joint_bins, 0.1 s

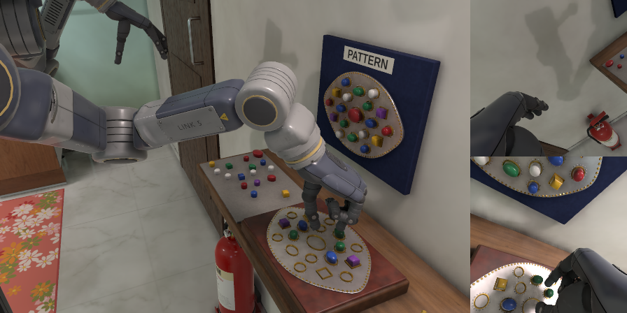R joints -48 57 76 105 -45 -80 -26, 511 -249 67, -8 2 -100, 94 -33 -8, 12, tips 15 30 125, 15 70 127, 6 44 74, -9 40 66, -21 39 59. L joints -89 -67 137 129 80 -107 21, 335 341 232, 0 0 -100, -100 0 0, 96, tips 15 12 123, 21 -106 124, 4 -106 125, -13 -107 122, -28 -104 102. Torso joints 567. Base. Camera 227 -611 424, 31 83 -47, 93 -37 -4

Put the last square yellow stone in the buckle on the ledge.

118 127 126 126 124 130 137 22 128 128 128 128 128 128 128 128 128 128 128 128 128 128 128 128 128 128 128 128 128 128 255 128 128 128 128 128 128 128 128 128 128 128 128 128 128 128 128 128 128 128
